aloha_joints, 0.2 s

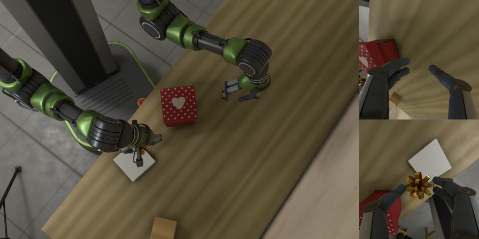R joints -24 6 114 27 -89 142, 468 3 107, 1 0 -100, -36 -93 0, 54, tips 0 -36 145, 12 35 147, -12 36 147. L joints 22 10 108 -2 -98 -146, 494 341 92, -10 -40 -91, 58 72 -38, 38, tips 0 29 145, 12 -27 146, -12 -27 146. Torso joints 618. Base. Camera 715 -26 1281, -21 14 -97, 54 84 1
[0.381, 0.175, 1.882, -0.036, -1.711, -2.556, 0.30, 0.000, 0.029, 0.145, 0.012, -0.027, 0.146, -0.012, -0.027, 0.146, -0.413, 0.104, 1.995, 0.471, -1.557, 2.480, 0.43, 0.000, -0.036, 0.145, 0.012, 0.035, 0.147, -0.012, 0.036, 0.147, 0.618, 0.000, 0.000, 0.000]

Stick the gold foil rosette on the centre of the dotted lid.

[0.381, 0.175, 1.882, -0.036, -1.711, -2.556, 0.30, 0.000, 0.029, 0.145, 0.012, -0.026, 0.146, -0.012, -0.026, 0.146, -0.508, 0.192, 1.979, 0.541, -1.673, 2.430, 0.31, 0.000, -0.035, 0.145, 0.012, 0.034, 0.147, -0.012, 0.033, 0.147, 0.618, 0.000, 0.000, 0.000]
